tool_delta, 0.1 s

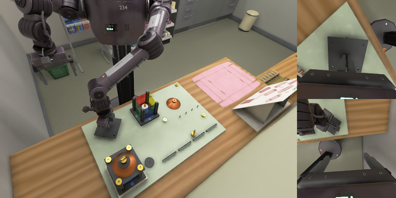R -351 476 483, 0 100 0, -86 0 -51, 110. L -180 764 415, 0 100 0, 14 0 99, 5. Base. Camera 818, 4 78 62, 100 -6 0

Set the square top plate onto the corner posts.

R500500500 L490508464500500506495 B500500500
